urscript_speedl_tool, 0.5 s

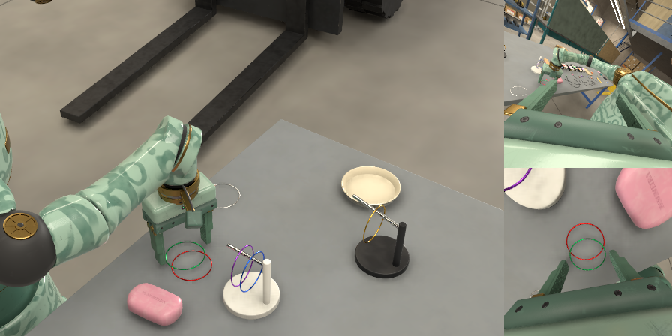R -122 873 853, 0 100 -1, -83 -1 -56, 76. L -278 574 1221, 3 7 -100, -92 -38 -6, 110. Camera 1746, -1 64 77, 100 1 0

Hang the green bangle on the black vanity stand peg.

speedl(in_tool([0.000, 0.001, 0.020, 0.02, -0.01, 0.00]), a=5) # right
rq_move(79) # right
speedl(in_tool([0.000, 0.000, 0.000, 0.00, 0.00, 0.00]), a=5) # left
rq_move(0) # left
